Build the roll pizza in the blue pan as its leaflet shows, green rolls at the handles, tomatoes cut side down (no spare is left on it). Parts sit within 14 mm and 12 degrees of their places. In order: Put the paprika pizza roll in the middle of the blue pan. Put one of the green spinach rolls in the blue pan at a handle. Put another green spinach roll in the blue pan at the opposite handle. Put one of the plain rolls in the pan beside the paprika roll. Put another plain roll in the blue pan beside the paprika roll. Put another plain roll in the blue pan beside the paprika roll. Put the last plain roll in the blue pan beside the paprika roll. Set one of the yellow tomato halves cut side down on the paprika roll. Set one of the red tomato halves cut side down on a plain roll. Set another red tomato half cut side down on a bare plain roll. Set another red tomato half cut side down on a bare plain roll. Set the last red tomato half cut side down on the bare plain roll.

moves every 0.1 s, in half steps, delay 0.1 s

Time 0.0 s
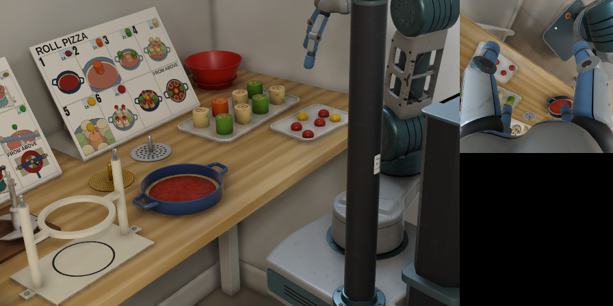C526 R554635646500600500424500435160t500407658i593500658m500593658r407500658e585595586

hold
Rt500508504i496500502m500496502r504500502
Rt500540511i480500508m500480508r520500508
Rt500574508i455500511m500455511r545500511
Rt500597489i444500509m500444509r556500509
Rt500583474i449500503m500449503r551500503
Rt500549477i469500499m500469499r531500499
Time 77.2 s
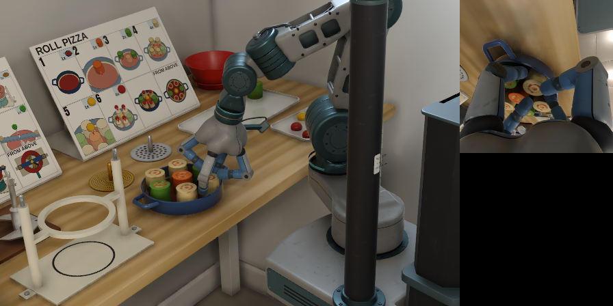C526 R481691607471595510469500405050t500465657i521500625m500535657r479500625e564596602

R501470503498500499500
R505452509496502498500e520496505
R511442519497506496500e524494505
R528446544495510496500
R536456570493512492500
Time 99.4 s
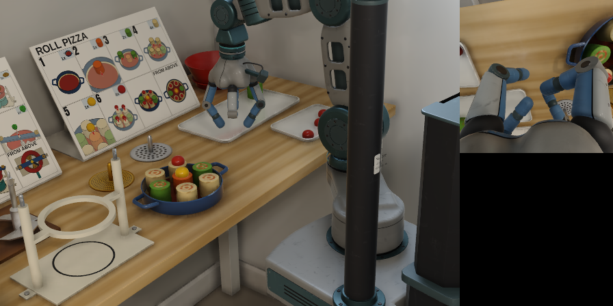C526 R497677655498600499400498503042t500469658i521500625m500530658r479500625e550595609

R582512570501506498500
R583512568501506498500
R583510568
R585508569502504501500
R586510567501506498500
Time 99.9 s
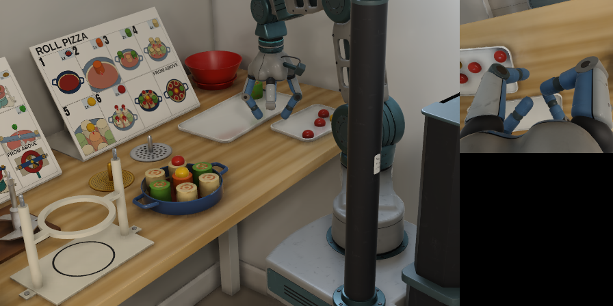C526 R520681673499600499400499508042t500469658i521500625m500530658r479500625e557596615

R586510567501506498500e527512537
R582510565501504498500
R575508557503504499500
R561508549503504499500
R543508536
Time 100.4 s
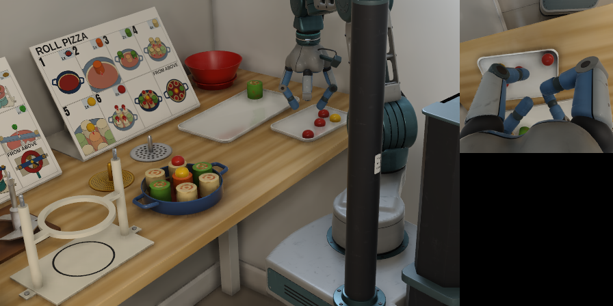C526 R543683691499600499401499512042t500469658i521500625m500530658r479500625e563599625

R529508523501502498500
R513504510
hold
hold
hold
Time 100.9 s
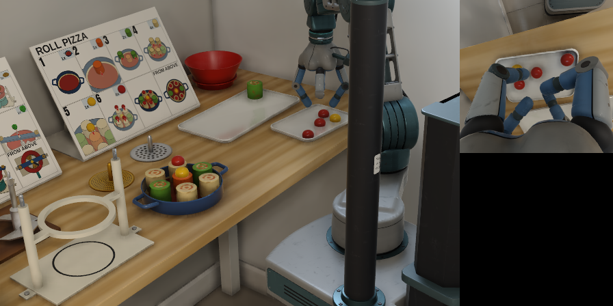C526 R550685696500600499401500513042t500469658i521500625m500530658r479500625e565601629

hold
R499518497503502499500
R499538497
R498548499
R500548500
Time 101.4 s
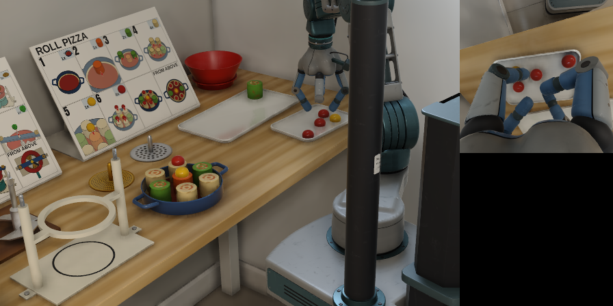C526 R549689696500600500401500514042t500469658i521500625m500530658r479500625e565601629

R500536500
R500520500
R498510499
hold
R500500500
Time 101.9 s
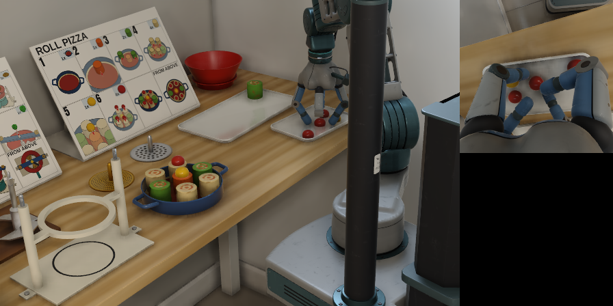C526 R549697696500600500401500514042t500469658i521500625m500530658r479500625e564602632

Rt500501500m500501500
Rt500511500m500492501
Rt500514501
hold
hold
Rt500502500m500498500
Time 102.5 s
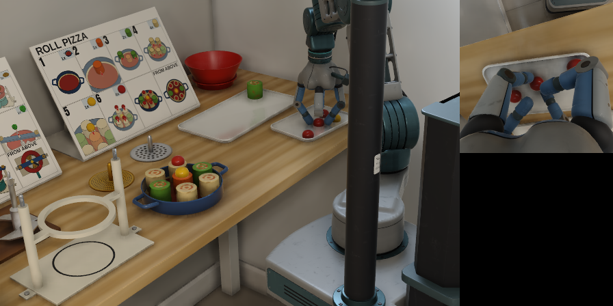C526 R549697696500600501401500514025t500481659i521500625m500525659r479500625e564602631

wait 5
Rt500513495m500486496
Rt500515493m500485495
Rt500516491m500483493
Rt500515490m500482492
Rt500514490
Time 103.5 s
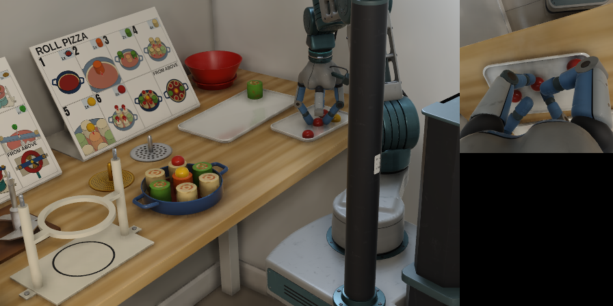C526 R549697696500600501401500514021t500485658i521500625m500525660r479500625e564602631

Rt500513491m500482492
Rt500511493
Rt500510495
Rt500509498m500482492
hold
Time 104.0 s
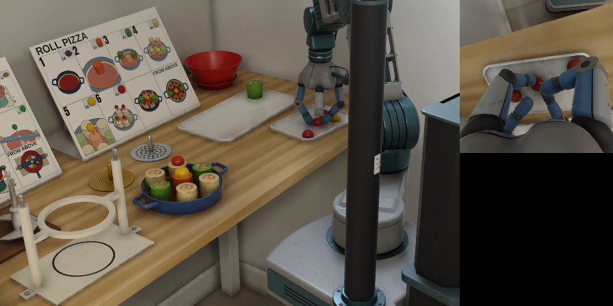C526 R549697696500600501401500514021t500485656i521500625m500525660r479500625e564602631

hold
R500490500
R499474497
R488458483t500500499m500494497
R475452464m500490496
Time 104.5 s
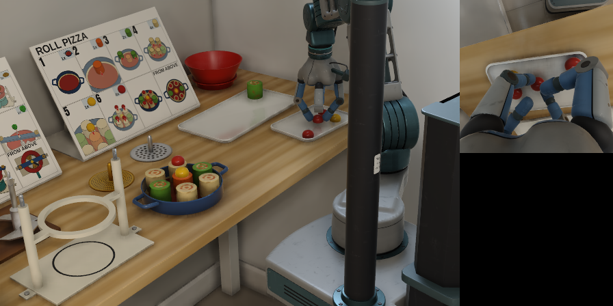C526 R549693695500600501401500514021t500484658i521500625m500525659r479500625e564602630

R458454440t500500498m500486494
R446462423t500503497m500484492
R439472414499500497500t500507496m500483492
R438478411t500511495m500483492
R438482411
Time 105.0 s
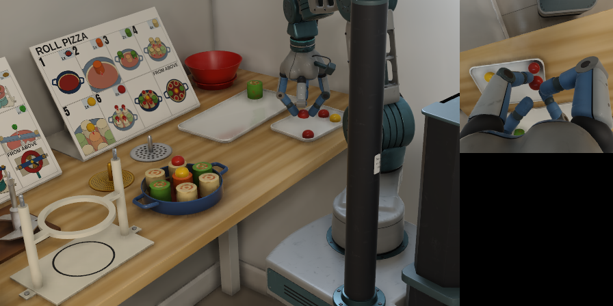C526 R536683677501600501401501514021t500479658i521500625m500520657r479500625e563596615

R437486413e508494455
R435488414
R433490413
R431492412
R430492414
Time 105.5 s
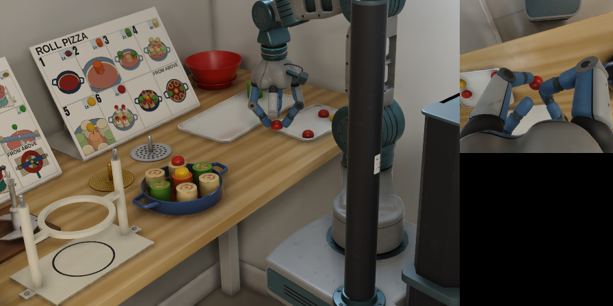C526 R518679654502600502401501514021t500480658i521500625m500520657r479500625e564594602

R432492415
R430490414
R433490413497500501500
R433492413
R433492413
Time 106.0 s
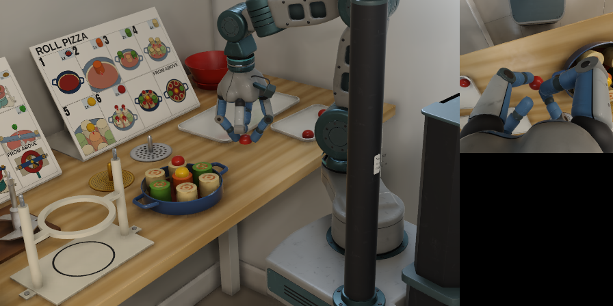C526 R499677631502600501401501515021t500480658i521500625m500520657r479500625e561595598

R434492416496500503500
R440492425
R452496438
R465500452
R477500469
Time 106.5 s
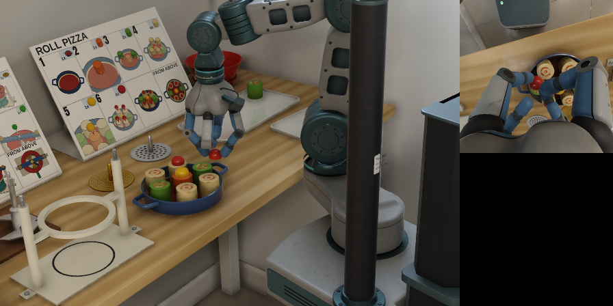C526 R483675611501600500401501515021t500480658i521500625m500520657r479500625e553595598

R489500486
hold
hold
hold
R496514498499498502500
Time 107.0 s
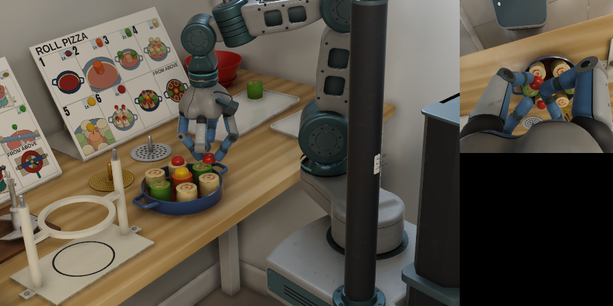C526 R481675608500600500401500515021t500480658i521500625m500520657r479500625e551595598

R493528497
R495538497
R497540496
R501530498
R500516500
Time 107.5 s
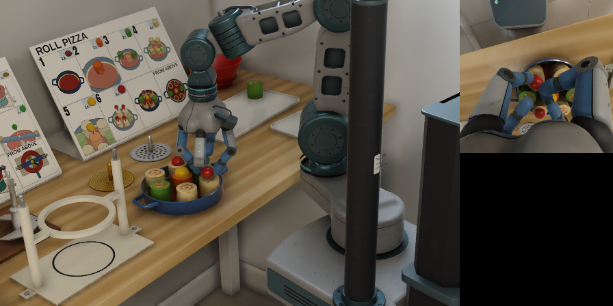C526 R480684607500600500401500514021t500480658i521500625m500520657r479500625e548594599

R500506500
R500502500
hold
hold
Rt500487498m500508499
Rt500489497
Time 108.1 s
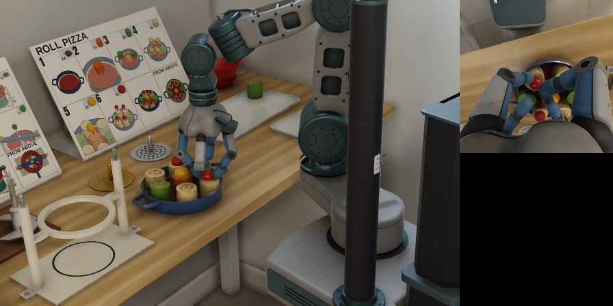C526 R480685607500600500401500514021t500480658i521500625m500520657r479500625e547594599

Rt500489496
Rt500492500m500509501
Rt500498502m500504501
Rt500501503
Rt500503502
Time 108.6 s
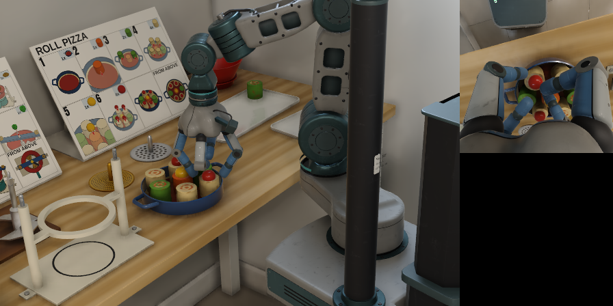C526 R480685607500600500401500514045t500466656i521500625m500530657r479500625e547594599

hold
Rt500501500
Rt500501500
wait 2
R500486500
R503472504
R514460518
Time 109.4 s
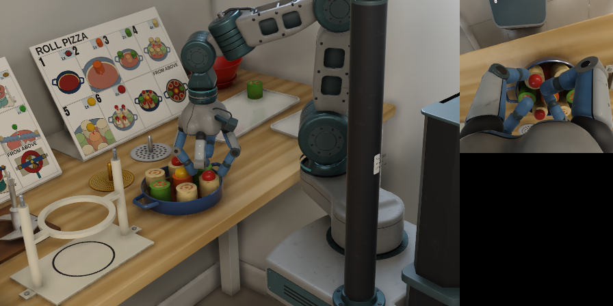C526 R480683607500600500401500514042t500469658i521500625m500531657r479500625e548594599

R527456537
R544468561
R557484580
R564496590
R566502591e530498507
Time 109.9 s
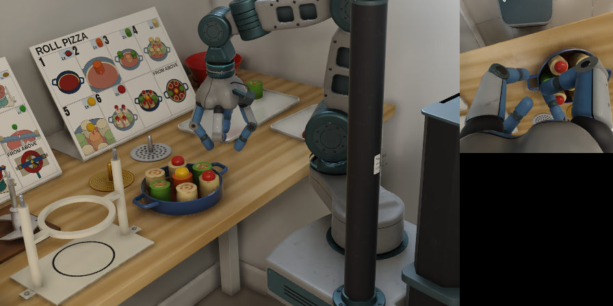C526 R491675622499600499401499514042t500469658i521500625m500531657r479500625e557595598

R566506591
R566510591503500499500
R564510590
R564510590
R565510593
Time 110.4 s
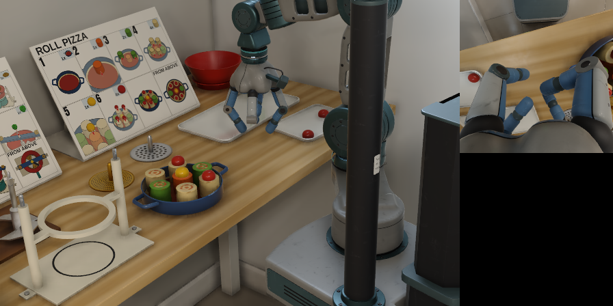C526 R509677646499600499401499513042t500469658i521500625m500531657r479500625e562594600

R563510592
R561508591
R560508593
R562510593
R562510593
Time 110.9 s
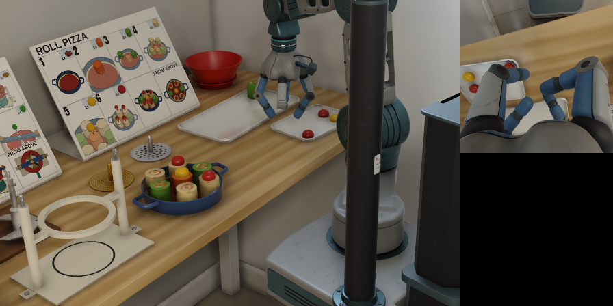C526 R527680671499600499401499513042t500469658i521500625m500531657r479500625e561595610

R560510593
R558510592
R560510593
R558512592
R552512582
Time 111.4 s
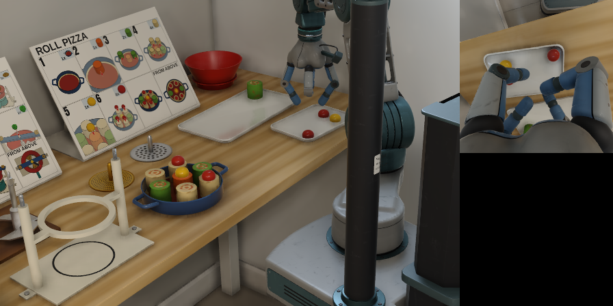C526 R544682696499600499401499514042t500469658i521500625m500531657r479500625e562600626

R541512568
R530510549
R518508533
R506504516
R500502504501500498500
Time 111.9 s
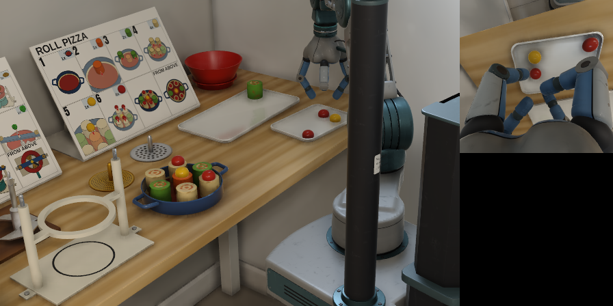C526 R554685710499600499401499514042t500469658i521500625m500531657r479500625e564607639

hold
hold
hold
hold
R497516501
R497534501
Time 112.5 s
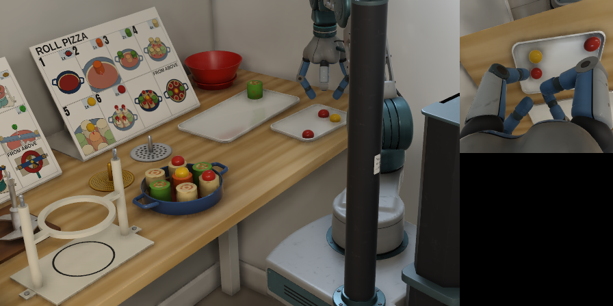C526 R554685710500600500401500514042t500469658i521500625m500531657r479500625e564607640

R498544499
R501546498502502501500
R501534498
R500520500
hold
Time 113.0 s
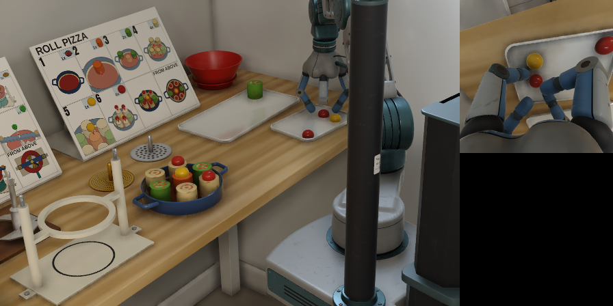C526 R553695710500600500401500514042t500469658i521500625m500531657r479500625e563608642

R500502500
hold
hold
Rt500511500m500492501
hold
Rm500492501
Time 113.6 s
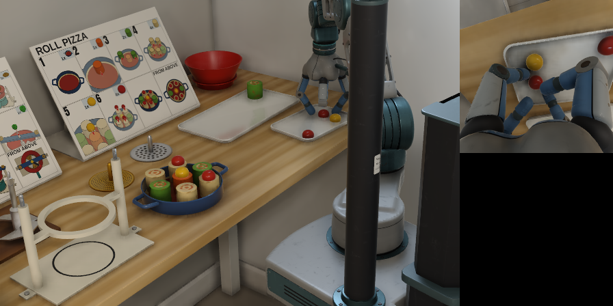C526 R553697710500600500401500514039t500472658i521500625m500529658r479500625e563609642

Rm500491499
Rm500492499
Rm500490498
Rt500501499m500490498
Rt500503498m500489497
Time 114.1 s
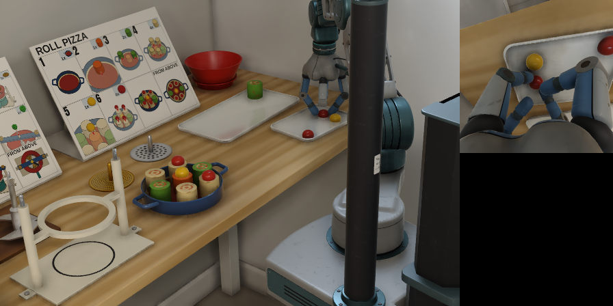C526 R553696710500600500401499514022t500479658i521500625m500520659r479500625e563609642

Rt500505497m500487496
Rt500507497m500485494
Rt500509496m500485492
hold
R500500500
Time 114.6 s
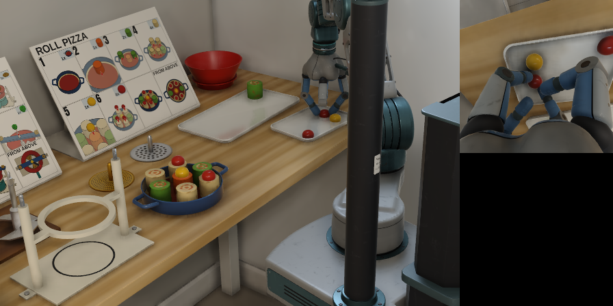C526 R553696710499600500401499514020t500478658i521500625m500517659r479500625e563609642

R500486500t500503500m500499498
R497472496t500505499m500499497
R484460483t500507499
R463456465499500497500t500509497m500495496e491480467
R442462446t500509497m500490495
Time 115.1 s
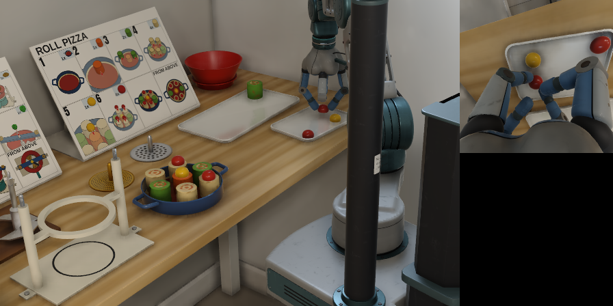C526 R552691709499600500401499514021t500479658i521500625m500520658r479500625e563607639

R429472431t500507496m500486495
R421480423
R422484421
R421488423
R420490422498500499500
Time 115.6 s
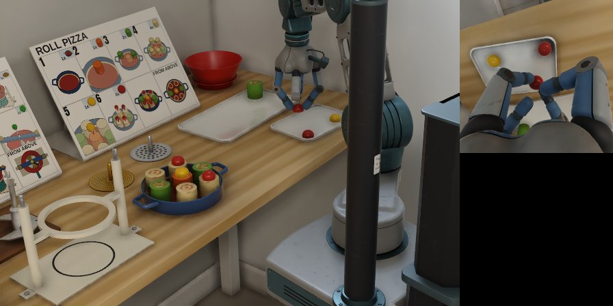C526 R533684691501600501401501514020t500481657i521500625m500520659r479500625e558599626

R420492420
R422494421
R421494423
R420494422498498499500
R420492422
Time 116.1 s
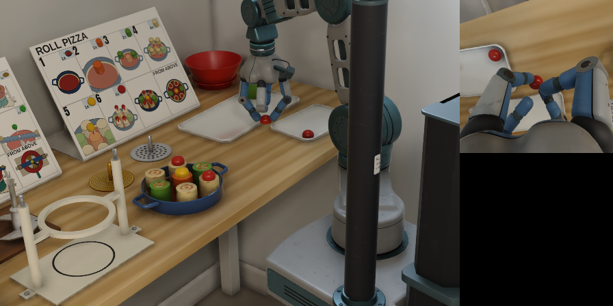C526 R511682670502600501401501515020t500481657i521500625m500520659r479500625e552596614

R419490424
R419490424
R418490426
R418488426
R420488427499500502500e464502492
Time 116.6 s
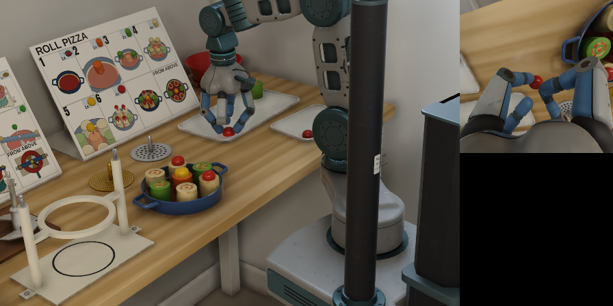C526 R489679649502600500401502514020t500481657i521500625m500520659r479500625e544595608

R418488426e461502493
R420488427
R418490426
R420492427499500502500
R430492434
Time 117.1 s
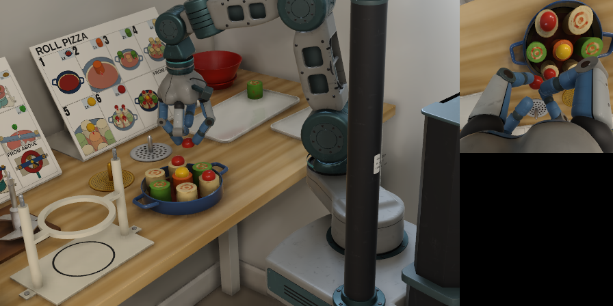C526 R466676629502600500401502514020t500481657i521500625m500520659r479500625e531595605

R442494446
R456498462498500504500
R472500476
R486500487
hold
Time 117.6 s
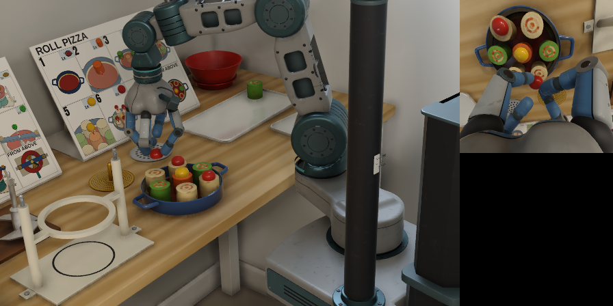C526 R452675616501600500401501514020t500481657i521500625m500520659r479500625e521597602

hold
hold
hold
R501514503
R501528503
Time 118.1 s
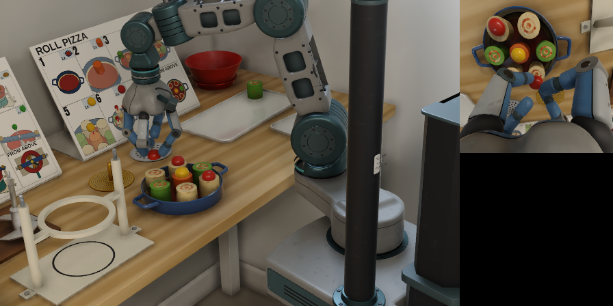C526 R451675616500600500401500514020t500481657i521500625m500520659r479500625e520597602

R502538501
R500538500
R500530500
R500516500
R501506498
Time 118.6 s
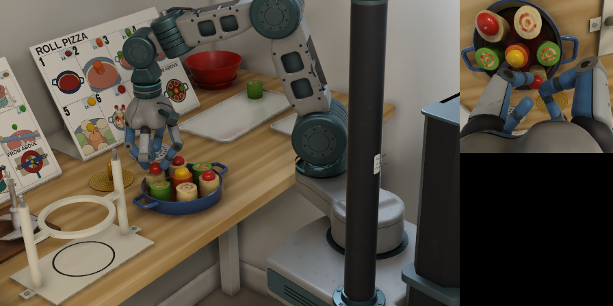C526 R451684616500600500401500514020t500481657i521500625m500520659r479500625e519597603

R500502500
hold
hold
Rt500485499m500508499
Rt500489497
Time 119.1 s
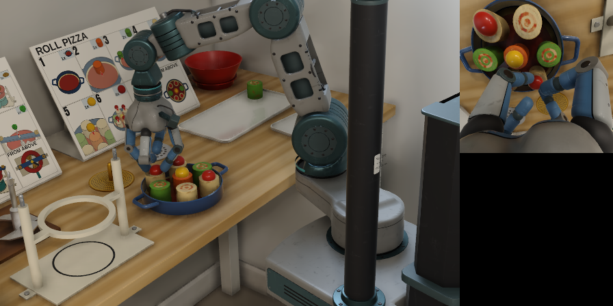C526 R451685616500600500401500514020t500481657i521500625m500520659r479500625e518597603

Rt500490496
Rt500494500m500509500
Rt500498502m500505500
Rt500501503m500503500
hold
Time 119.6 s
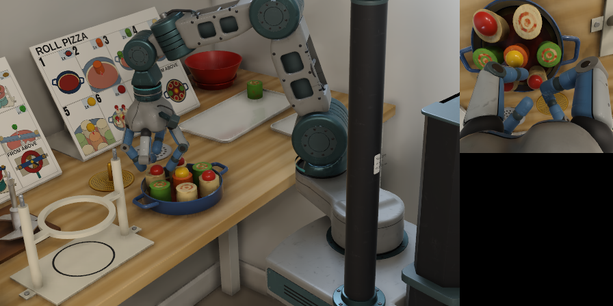C526 R451685616500600500401500514044t500467655i521500625m500530658r479500625e518597603

Rt500502501
hold
hold
R500486500
R504472502
R517460510501504498500
